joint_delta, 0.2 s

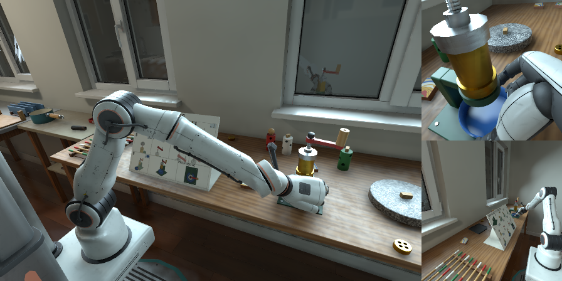R joints 69 24 100 67 30 -44, 459 -603 834, 66 13 -74, 17 -99 -2, 78, tips 21 -1 177, 22 132 178, 9 64 90, -14 60 80, -31 59 72. Torso joints 315. Base. Camera -248 -620 1397, 78 42 -46, 44 -89 -7

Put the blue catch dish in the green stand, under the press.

R500500500500500500511t500493500i500509500m500497510r500498508l501497507 B500500500
